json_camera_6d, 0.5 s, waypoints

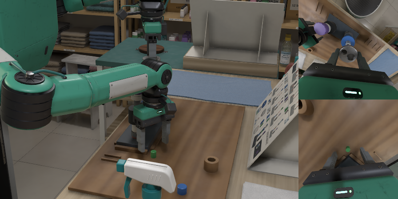R 12 123 1153, -1 92 39, -80 22 -55, 74. L 7 -125 1255, 0 92 39, -9 -39 92, 55. Base. Camera 619, 1 -92 -39
{"right": {"position": [0.012, 0.123, 1.153], "rotation": [0.598, 0.317, -0.736, -0.802, 0.225, -0.554], "gripper": 0.074}, "left": {"position": [0.007, -0.125, 1.255], "rotation": [-0.996, 0.034, -0.083, -0.090, -0.391, 0.916], "gripper": 0.055}, "base": [0.000, 0.000, 0.000]}

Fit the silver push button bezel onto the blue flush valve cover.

{"right": {"position": [0.012, 0.123, 1.153], "rotation": [0.598, 0.317, -0.736, -0.802, 0.225, -0.554], "gripper": 0.074}, "left": {"position": [-0.005, -0.112, 1.257], "rotation": [-0.970, 0.091, -0.224, -0.242, -0.377, 0.894], "gripper": 0.045}, "base": [0.000, 0.000, 0.000]}
